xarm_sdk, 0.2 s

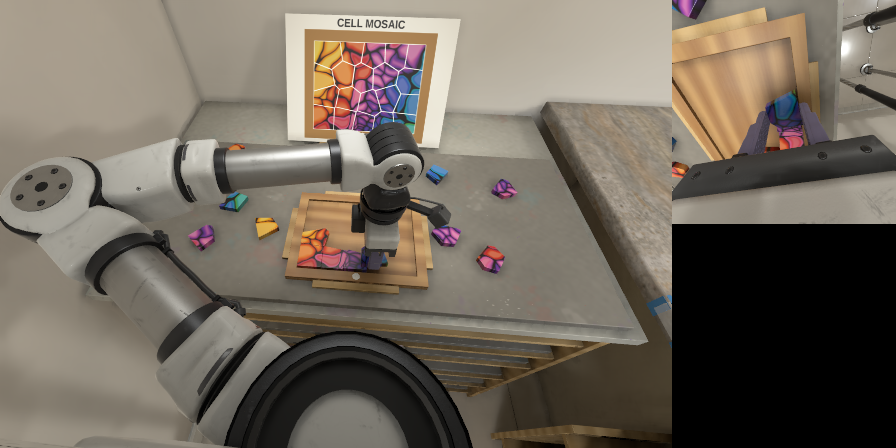R 542 -36 73, 0 0 -100, -100 -5 0, 43. Base. Head 5 53. Camera 244 7 547, 60 6 -80, 9 -100 0
arm.set_servo_cartesian([542.4, -35.8, 73.3, -179.9, 0.1, -87.0])
arm.set_gripper_position(333)
base.move(0.0, 0.0, 0.0)
head.move(5.2, 53.1)

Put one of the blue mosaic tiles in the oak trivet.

arm.set_servo_cartesian([541.6, -51.2, 66.1, -179.9, -0.2, -92.2])
arm.set_gripper_position(295)
base.move(-0.1, -0.1, 0.0)
head.move(5.1, 53.0)
